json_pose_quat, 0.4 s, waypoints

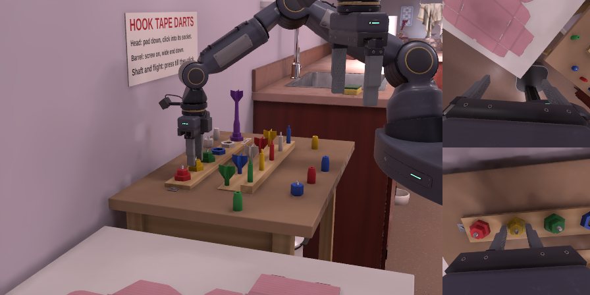R 613 -286 882, 0 0 -100, -51 -86 0, 40. L 431 270 1139, 0 0 -100, 0 -100 0, 110. Camera 781 1034 1266, -17 -95 -26, -98 18 0
{"right": {"position": [0.613, -0.286, 0.882], "rotation": [0.002, -0.964, 0.265, 0.002], "gripper": 0.040}, "left": {"position": [0.431, 0.270, 1.139], "rotation": [0.000, -1.000, 0.000, 0.001], "gripper": 0.110}}

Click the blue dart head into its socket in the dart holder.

{"right": {"position": [0.603, -0.277, 0.930], "rotation": [0.002, -0.963, 0.268, 0.001]}}
